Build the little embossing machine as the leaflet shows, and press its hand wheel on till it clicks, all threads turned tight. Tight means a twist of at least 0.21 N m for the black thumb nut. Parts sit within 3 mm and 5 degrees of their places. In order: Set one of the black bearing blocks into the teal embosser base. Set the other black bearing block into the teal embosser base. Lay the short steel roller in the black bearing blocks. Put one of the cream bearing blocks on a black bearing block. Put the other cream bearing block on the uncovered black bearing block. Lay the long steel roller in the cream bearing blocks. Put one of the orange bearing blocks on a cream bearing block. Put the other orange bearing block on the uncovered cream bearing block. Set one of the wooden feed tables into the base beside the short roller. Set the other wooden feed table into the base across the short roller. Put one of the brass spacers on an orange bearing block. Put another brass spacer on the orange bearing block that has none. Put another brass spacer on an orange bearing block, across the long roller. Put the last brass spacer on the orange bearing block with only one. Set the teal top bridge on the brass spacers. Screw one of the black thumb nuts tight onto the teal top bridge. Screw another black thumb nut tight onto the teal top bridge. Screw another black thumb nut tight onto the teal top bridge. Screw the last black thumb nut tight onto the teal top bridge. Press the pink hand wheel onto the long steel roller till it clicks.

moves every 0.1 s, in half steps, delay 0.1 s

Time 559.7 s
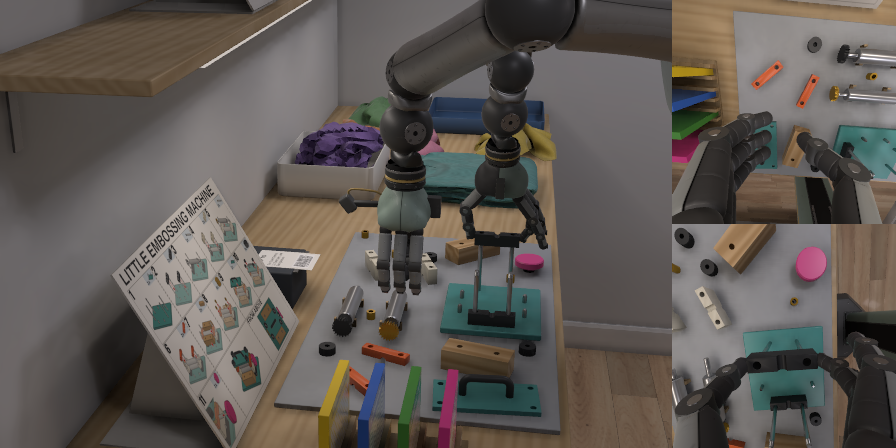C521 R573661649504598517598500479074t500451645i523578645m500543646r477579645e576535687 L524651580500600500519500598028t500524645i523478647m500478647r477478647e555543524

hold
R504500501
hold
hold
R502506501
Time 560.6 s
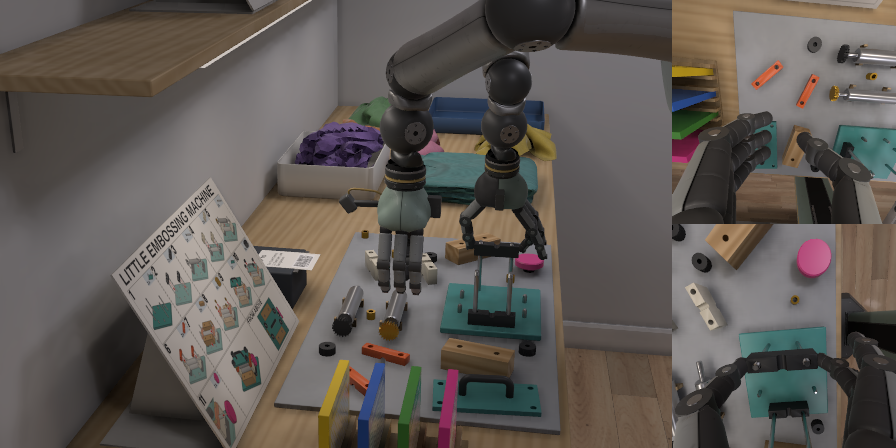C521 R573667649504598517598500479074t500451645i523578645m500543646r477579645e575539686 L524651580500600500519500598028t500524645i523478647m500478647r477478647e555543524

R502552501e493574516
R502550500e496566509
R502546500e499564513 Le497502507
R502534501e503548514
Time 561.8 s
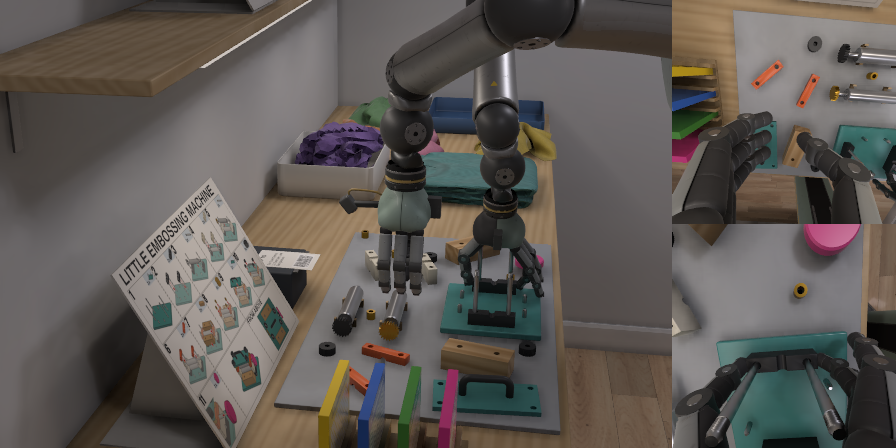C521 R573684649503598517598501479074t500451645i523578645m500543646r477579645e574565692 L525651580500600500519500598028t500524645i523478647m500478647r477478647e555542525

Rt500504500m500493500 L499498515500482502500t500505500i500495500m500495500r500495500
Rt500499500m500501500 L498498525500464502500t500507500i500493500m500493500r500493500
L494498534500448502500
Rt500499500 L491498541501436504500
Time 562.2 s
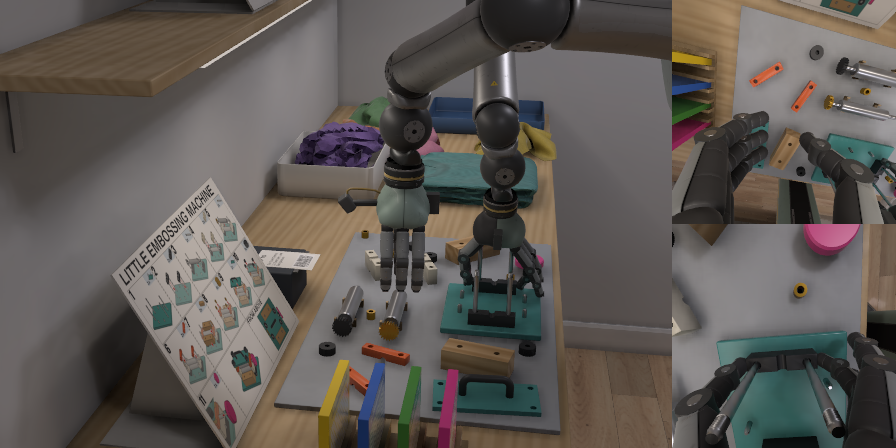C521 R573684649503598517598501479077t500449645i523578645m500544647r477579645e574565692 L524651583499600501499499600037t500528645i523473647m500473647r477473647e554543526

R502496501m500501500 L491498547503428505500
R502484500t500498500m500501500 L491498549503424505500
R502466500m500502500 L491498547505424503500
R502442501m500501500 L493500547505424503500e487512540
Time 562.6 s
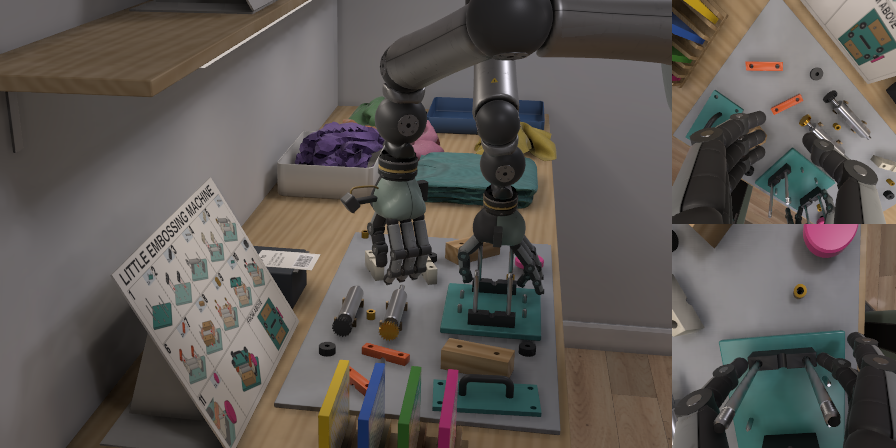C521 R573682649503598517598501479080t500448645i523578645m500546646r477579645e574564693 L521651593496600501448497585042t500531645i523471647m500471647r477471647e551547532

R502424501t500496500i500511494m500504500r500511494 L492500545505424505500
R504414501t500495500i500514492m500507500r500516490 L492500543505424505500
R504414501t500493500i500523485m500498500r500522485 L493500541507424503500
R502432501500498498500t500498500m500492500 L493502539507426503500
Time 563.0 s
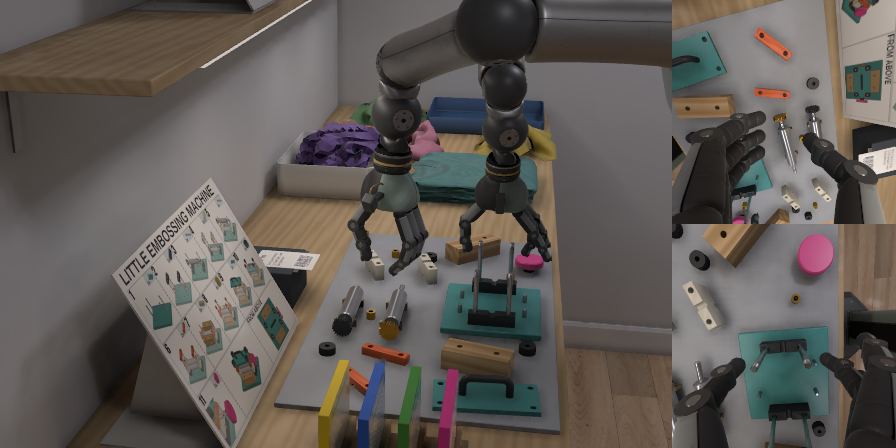C521 R573665649503599517598501479088t500445645i523588640m500550647r477590639e575553696 L518652603493600501410493542042t500531645i523471647m500471647r477471647e549550540

R497454505498496499500t500503500m500488500 L492502537507426504500
R480472521498494499500t500507500m500488500e510472526 L492504537509424504500
R464484539496492499500t500509500m500489500e515480538 L494504534509424502500
R443490557494488499500t500511500m500488500e522486557 L494504534509424502500
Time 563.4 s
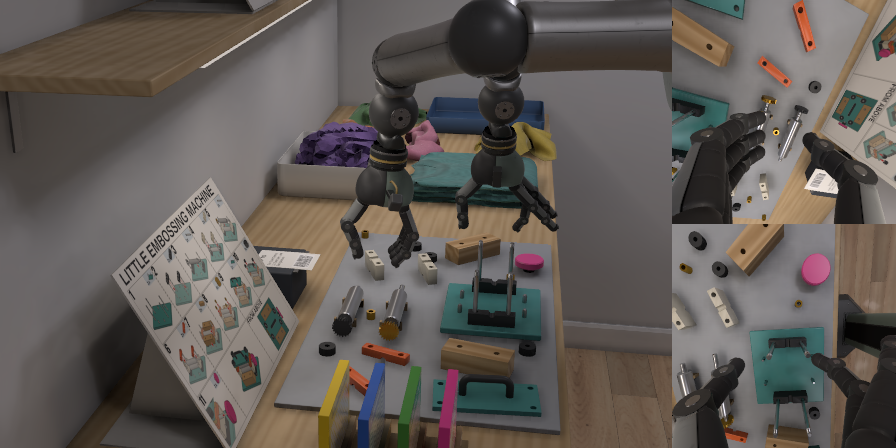C521 R570656652503599516598500483074t500446645i523602630m500538647r477602629e577545700 L516653610491600502401491487042t500531645i523471647m500471647r477471647e547555545

R431498572490482500500t500511500m500488500e527490563 L494504536509424504500
R428510577488478501500t500511500m500494500 L496504534509426504500
R431522572488478501500t500509500m500495500 L497506530511426502500
R445542556490480500500t500509500m500496500 L494506528513426501500e498506527
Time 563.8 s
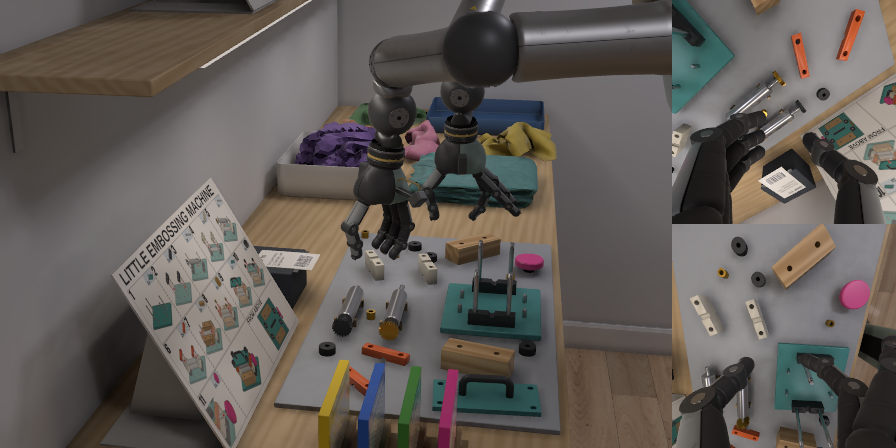C521 R555657667502600508600499497051t500457645i523602629m500527647r477602629e582543713 L514654618488599502425492435042t500531645i523471647m500471647r477471647e547560551

R458558541492482502500t500510500 L495508524513426501500e498500527
R473568527492484502500t500511500 L495506524513424503500e500512525
R487566513492486502500t500512500e499552506 L497508523513424503500e500522525
R495552505495490503500t500504499i500499501m500494499r500499500 L495512530513424501500
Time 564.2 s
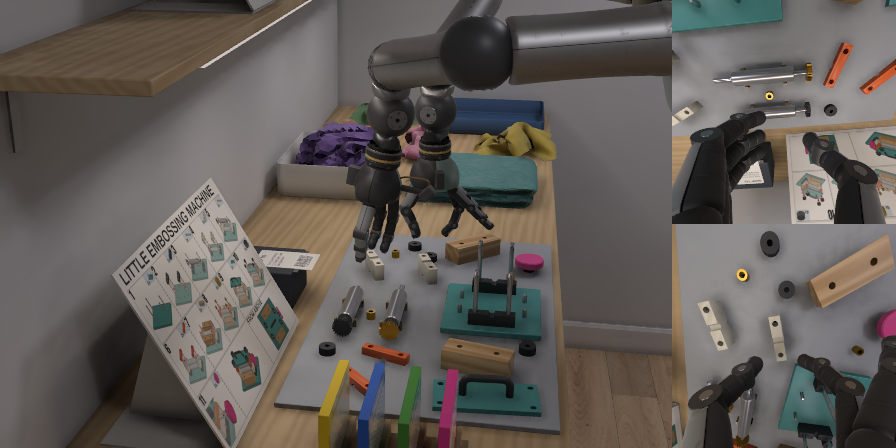C521 R546670675501600502600499510037t500468645i523602629m500523647r477602629e584550718 L512656623485599503472499404042t500531645i523471647m500471647r477471647e546562556

R500534502t500502499i500501500m500499500r500500499e501538504 L494518536515426501500
R502518500499498502500t500503499m500501500r500501499e499526502 L493522539515428503500
R504512499t500504500e498514499 L492526537515428503500
R502506500500498500500e497512497 L495532532516424500500
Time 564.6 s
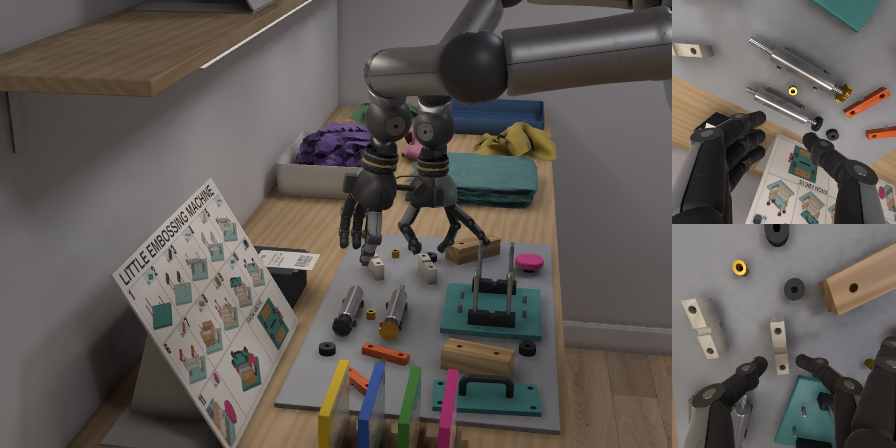C521 R546678676500600500599500514031t500472645i523602629m500522646r477603629e584558719 L510661631482598504527509404042t500531645i523471647m500471647r477471647e547568563

Ri500501499e497504495 L494534528517424502500
L497536521517428502500
L500538518519428502500
L500536510516434500500
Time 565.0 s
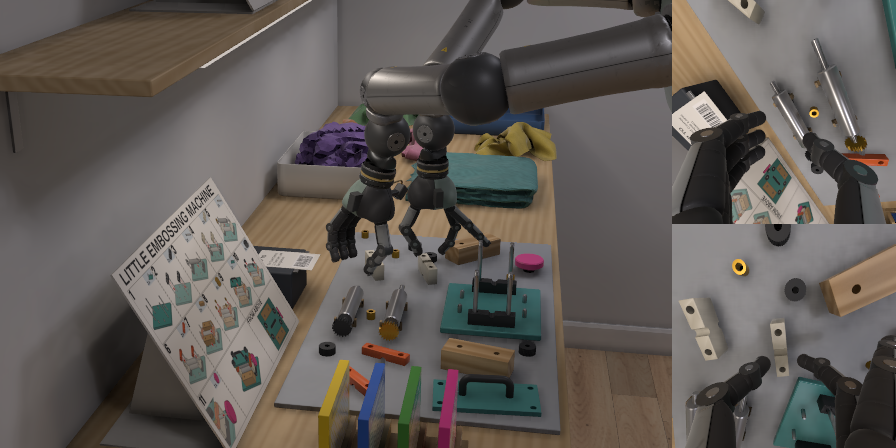C521 R546678676500600500599500514030t500475645i523601630m500523646r477603629e584558719 L508669637479598504574519436042t500531645i523471647m500471647r477471647e549576569

L499532506515444501500
L501524504511458502500
L502514500508472500500
L502510500506480501500
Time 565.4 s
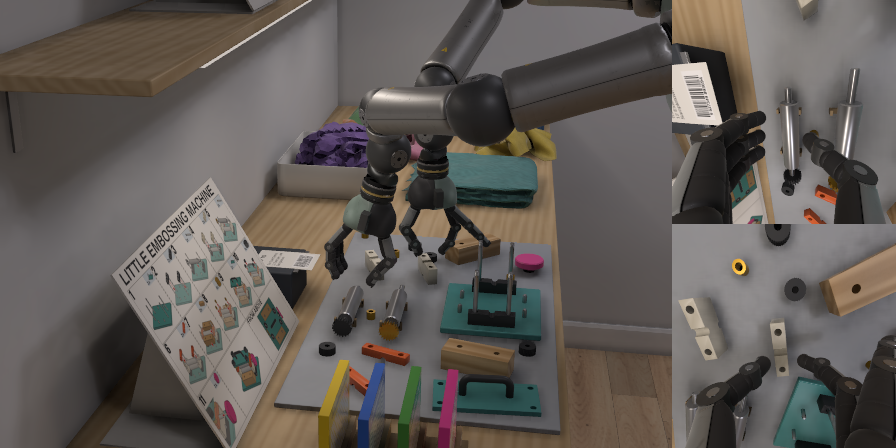C521 R546678676500600500599500514030t500475645i523601630m500523646r477603629e584558719 L508676639477597505593523470042t500531645i523471647m500471647r477471647e551584571

L501508498504486501500
hold
L501498498500498500500
hold
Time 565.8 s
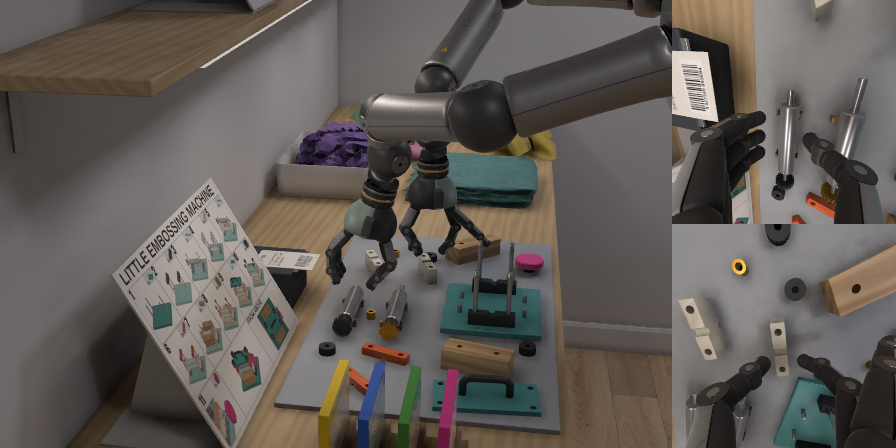C521 R546678676500600500599500514030t500475645i523601630m500523646r477603629e584558719 L508677639477597505595524479042t500531645i523471647m500471647r477471647e552586571

L504498499
L504498499
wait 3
R501498498 L501498498
L501498496
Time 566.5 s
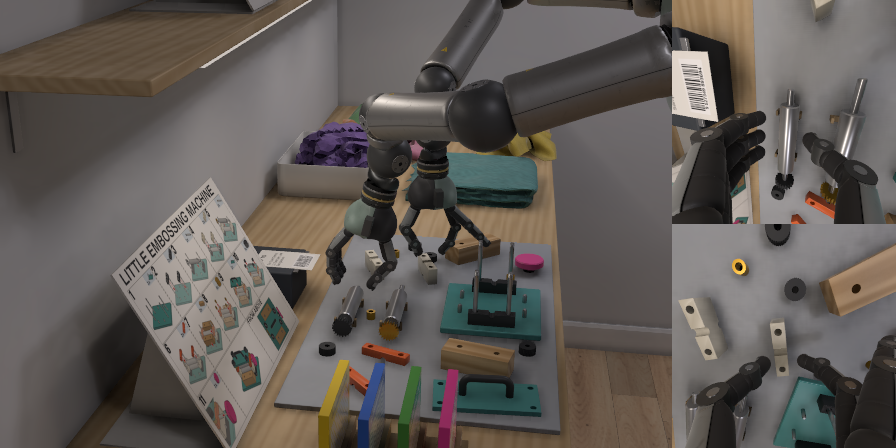C521 R546678676500600500599500514030t500475645i523601630m500523646r477603629e584558719 L508677639477597505595524479042t500531645i523471647m500471647r477471647e552586571

R501498498
hold
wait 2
L501504494500498500500
L498514490
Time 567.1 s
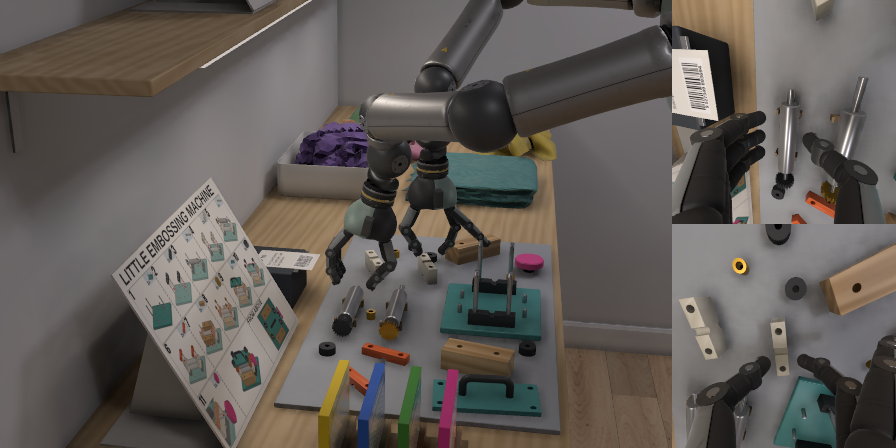C521 R545678676500600500599500514030t500475645i523601630m500523646r477603629e584558719 L508677638477597505595524479042t500531645i523471647m500471647r477471647e552586571

L498524490500498502500
L501528494
L503528495500498500500
L504522499t500498500i500502500m500502500r500502500
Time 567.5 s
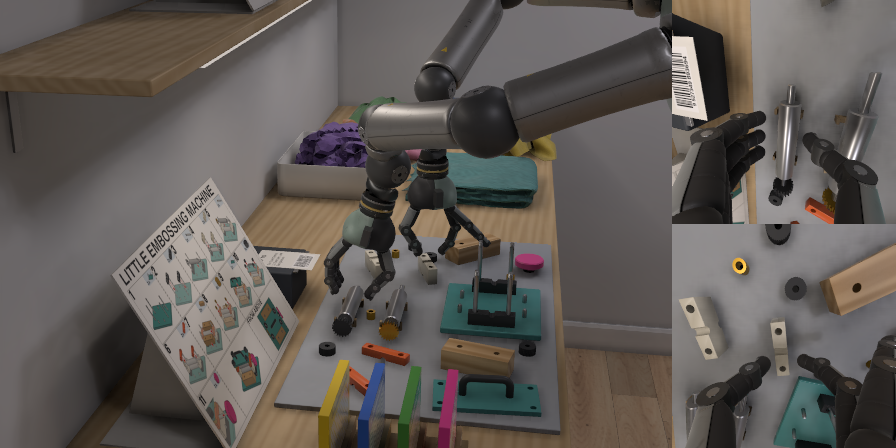C521 R545678676500600500599500514030t500475645i523601630m500523646r477603629e584558719 L507682637476597505595524480042t500531645i523471647m500471647r477471647e553589570

L502514500t500494500i500506500m500505500r500506500
L502508500t500491500i500509500m500509500r500509500
Lt500489500i500511500m500511500r500511500
L504500499t500488500i500512500m500512500r500512500
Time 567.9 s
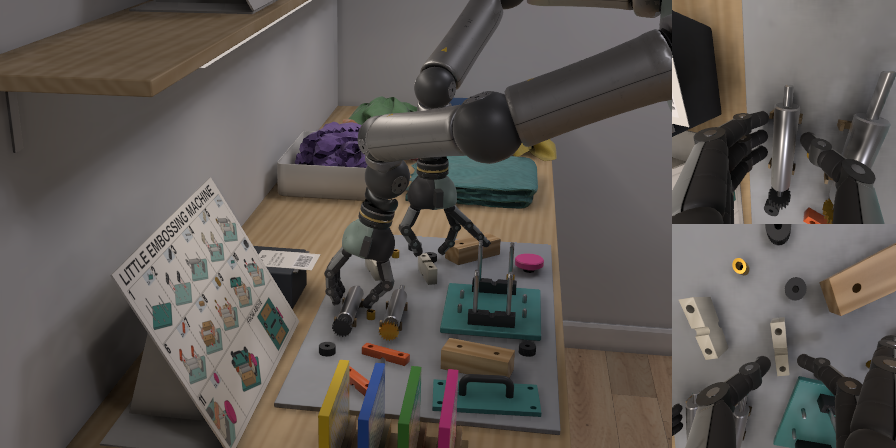C521 R545678676500600500599500514030t500475645i523601630m500523646r477603629e584558719 L507686637476597504595524481034t500527645i523475647m500475647r477476647e554591571

Lt500496499i500502499m500502499r500502499
Lt500487495i500507497m500505498r500506497
Lt500477488i500512494m500511495r500512494
Lt500472485i500516494m500515494r500515494
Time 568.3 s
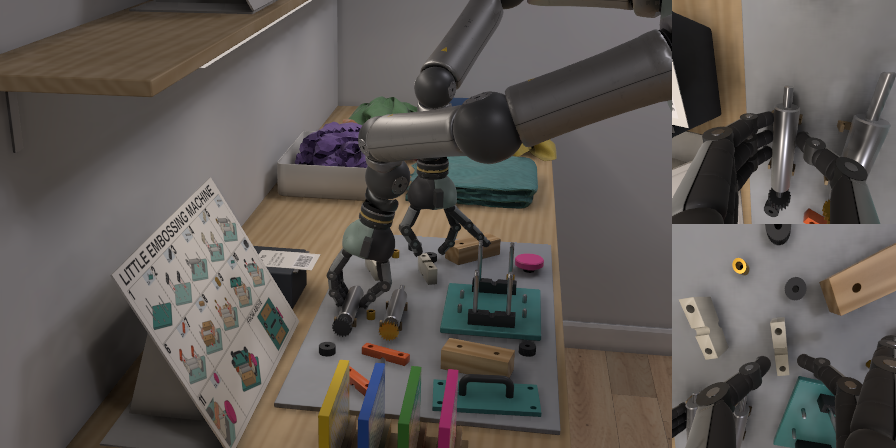C521 R545678676500600500599500514030t500475645i523601630m500523646r477603629e584558719 L507686637476597504595524481023t500521645i523480647m500480647r477480647e554591571

L503496497t500474486
L503484497t500473487i500517494m500516495r500516495
L501472498500502500500r500517494e492482500
L502470500500506500500
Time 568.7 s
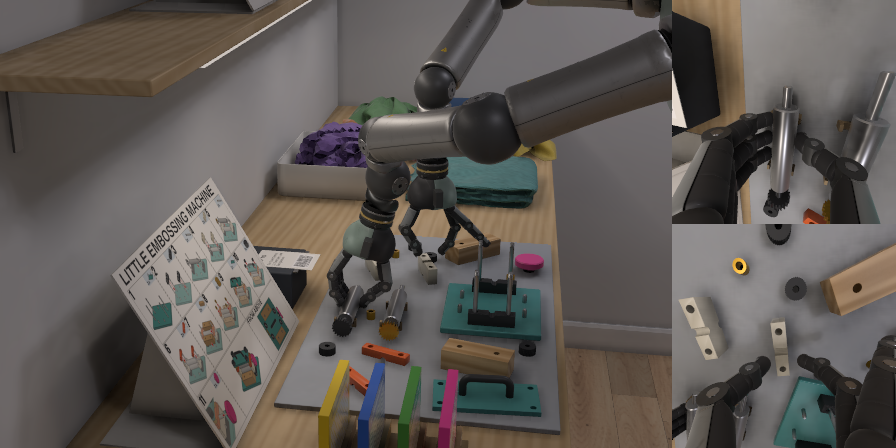C521 R545678676500600500599500514030t500475645i523601630m500523646r477603629e584558719 L507686636476597504595524481021t500519644i523481646m500481646r477481646e554591571

L502472500496514501500
L502468500492528502500m500516494r500513495
L502456500490544502500
L503454495486558503500t500485492i500510497m500508497r500507498
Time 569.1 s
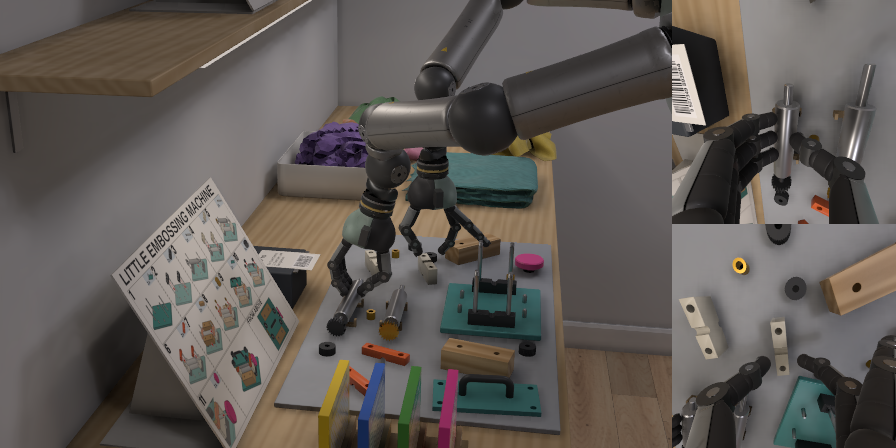C521 R545678676500600500599500514030t500475645i523601630m500523646r477603629e584558719 L507680637476597505592524469000t500507639i523490644m500490644r477492643e552586570

L503448497482568504500t500492497i500504500r500504500
L503454497484558504500t500513509i500491506m500498503r500492506
L503476497492530500500t500509506i500492504m500499501r500492504
Lt500512506i500491504m500499502r500491504
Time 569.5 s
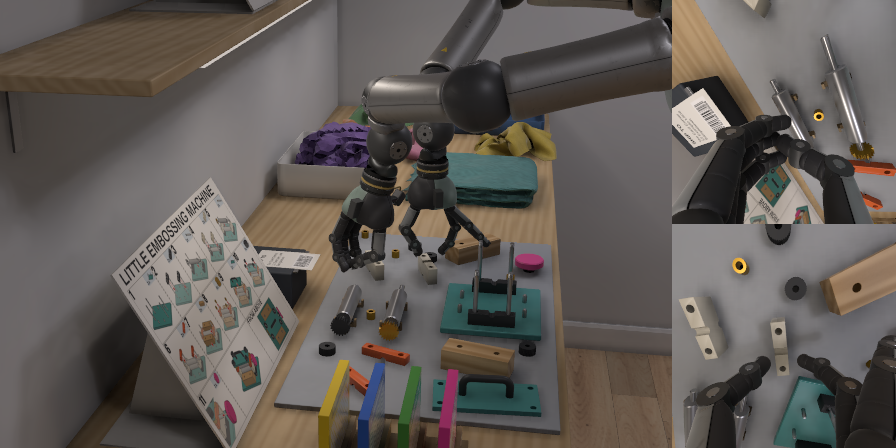C521 R545678676500600500599500514030t500475645i523601630m500523646r477603629e584558719 L507669637476597505568521430000t500502639i523497642m500489645r477496643e549578568

L502498500500500500500t500507503
Lr500498501
hold
L501500498t500504501i500497501m500498500r500497501
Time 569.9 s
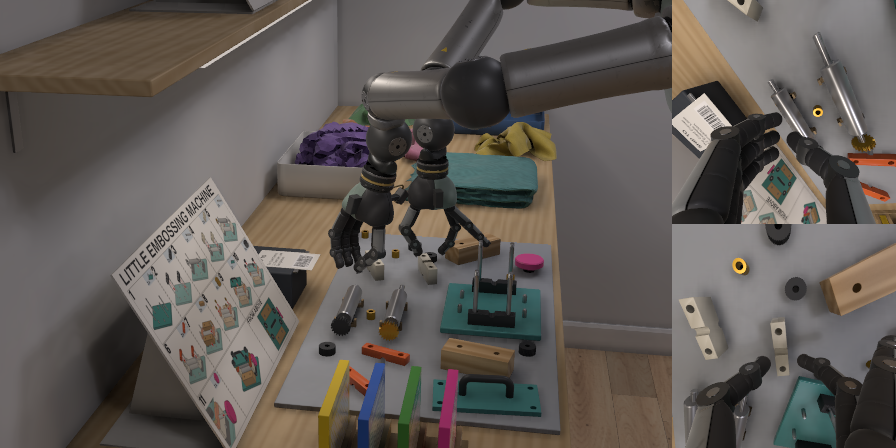C521 R545678676500600500599500514030t500475645i523601630m500523646r477603629e584558719 L507669637477597505566520428007t500513644i523489646m500488647r477488646e549577569

L501508498502496500500t500507500i500493500m500494500r500494500
L501514498502490500500t500510500i500490500m500491500r500491500
L501512498506478499500t500512500i500489500m500489500r500489500
L502510500510466498500t500512500i500488500m500488500r500488500
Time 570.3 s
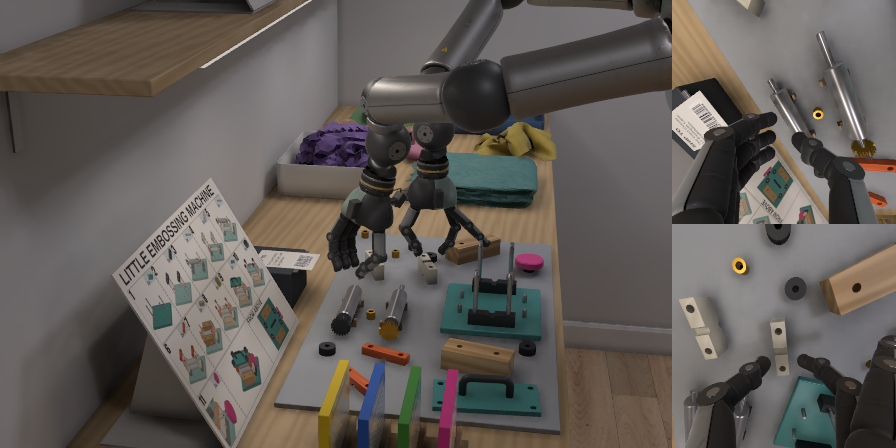C521 R545678676500600500599500514030t500475645i523601630m500523646r477603629e584558719 L507671636477597505569520430017t500518645i523483646m500483647r477483647e549579569

L501514498512454499500t500509500r500491500
L502518500512448499500t500506500
L501518498510454498500
L504514499510464498500
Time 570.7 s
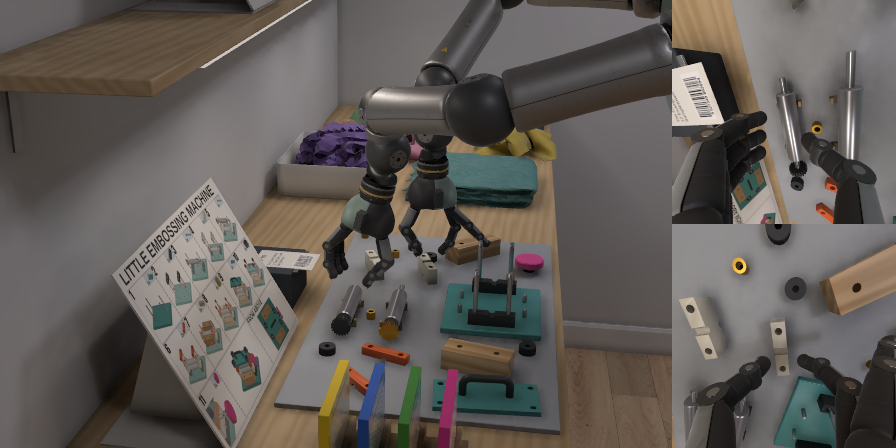C521 R545678676500600500599500514030t500475645i523601630m500523646r477603629e584558719 L507675636476597505589523461040t500530645i523472647m500472647r477472647e551584569

L504508499506474501500
L502504500504484501500
L502504500504490499500
L502502500502494500500
